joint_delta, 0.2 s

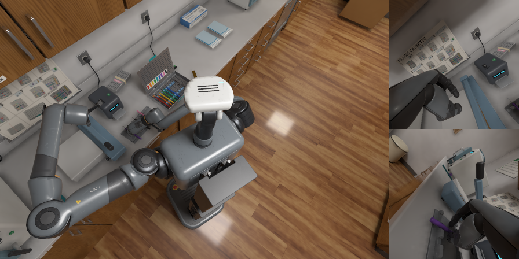R joints 55 24 -91 94 17 -17 18, 457 207 29, 37 30 -88, -11 96 27, 3, tips 16 33 123, 25 61 125, 6 43 75, -13 40 66. L joints 96 121 -88 125 -100 66 -126, 458 368 313, 0 0 -100, -90 -43 0, 5, tips 16 -31 123, 25 -61 125, 6 -44 75, -13 -40 67. Torso joints 757. Base. Camera -150 187 1121, 36 -26 -90, -52 -85 4

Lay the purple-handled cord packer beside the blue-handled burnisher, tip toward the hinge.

R496493500486499506497500t500500500i500500500m500500500r500500500 L500500500500500500500499t500500500i500500500m500500500r500500500
